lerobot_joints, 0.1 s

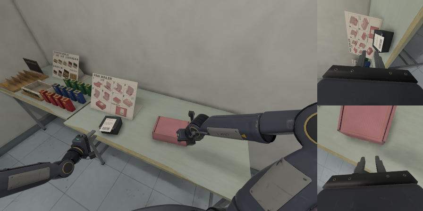R joints 4 14 10 125 138 -28 -140, 425 -190 174, 35 8 -93, -3 -99 -10, 30. L joints 63 40 39 124 -43 -38 -114, 530 297 163, 93 -24 -27, -27 6 -96, 25. Torso joints 515. Base. Camera 56 -10 757, 75 -10 -66, -13 -99 0
{"right_j1.pos": 4.0, "right_j2.pos": 14.1, "right_j3.pos": 10.3, "right_j4.pos": 124.7, "right_j5.pos": 137.8, "right_j6.pos": -28.2, "right_j7.pos": -139.6, "right_grip.pos": 28, "left_j1.pos": 63.4, "left_j2.pos": 40.2, "left_j3.pos": 38.6, "left_j4.pos": 123.9, "left_j5.pos": -43.1, "left_j6.pos": -37.9, "left_j7.pos": -113.6, "left_grip.pos": 23, "t1.pos": 514.5, "forward.pos": 0.0, "left.pos": 0.0, "turn_left.pos": 0.0}

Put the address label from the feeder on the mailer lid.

{"right_j1.pos": 4.0, "right_j2.pos": 14.2, "right_j3.pos": 10.3, "right_j4.pos": 124.6, "right_j5.pos": 137.8, "right_j6.pos": -28.3, "right_j7.pos": -139.7, "right_grip.pos": 28, "left_j1.pos": 61.1, "left_j2.pos": 47.8, "left_j3.pos": 35.6, "left_j4.pos": 120.1, "left_j5.pos": -44.6, "left_j6.pos": -41.7, "left_j7.pos": -117.3, "left_grip.pos": 23, "t1.pos": 514.3, "forward.pos": -0.1, "left.pos": 0.0, "turn_left.pos": 0.0}
